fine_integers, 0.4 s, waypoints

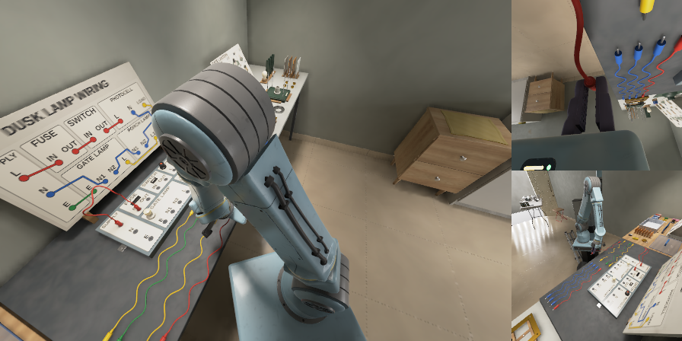R 343 165 83, 34 -29 -90, 65 76 0, 11. Base. Camera 14 164 678, 63 -17 -76, -26 -97 0
34280,16469,8304,9321,25353,-2196,1130,0,0,0

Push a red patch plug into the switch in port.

40495,18767,11736,10786,26916,-1418,0,-12,-12,1
